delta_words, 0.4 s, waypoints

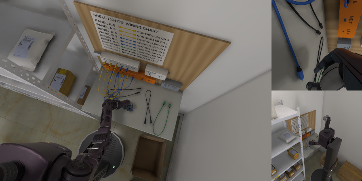R -30 1086 231, 55 70 -45, 63 0 78, 13, tips 13 22 104, 13 57 105, 5 37 62, -8 34 56, -18 33 50. Base. Camera 1977, 1 94 33, 100 -1 0

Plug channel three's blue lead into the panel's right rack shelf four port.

R left 3 down 32 away 3 tipaway 3 tipright 2 close 1t500500500i500500500m500500499r500500499l500500500
